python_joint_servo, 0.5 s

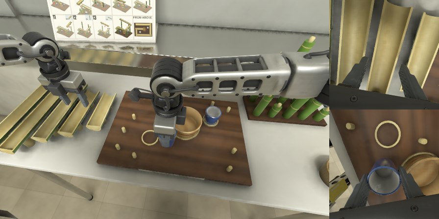R joints 81 9 -98 100 -100 83 3, 351 35 100, -1 -1 -100, 100 -1 -1, 51. L joints 92 64 -113 93 -90 69 29, 442 368 86, 0 0 -100, -1 -100 0, 58. Torso joints 446. Base. Head 8 52. Camera 115 10 512, 62 8 -78, 14 -99 0
right.servo_j([1.412, 0.156, -1.707, 1.742, -1.748, 1.449, 0.046])
right.gripper.move(0.051)
left.servo_j([1.610, 1.114, -1.973, 1.627, -1.576, 1.207, 0.504])
left.gripper.move(0.058)
torso.move(0.446)
base.move(0.000, 0.000, 0.000)
head.move(0.136, 0.899)

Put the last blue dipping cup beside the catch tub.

right.servo_j([1.358, -0.060, -1.722, 1.426, -1.764, 1.409, -0.045])
right.gripper.move(0.041)
left.servo_j([1.610, 1.115, -1.972, 1.627, -1.575, 1.206, 0.504])
head.move(0.134, 0.898)
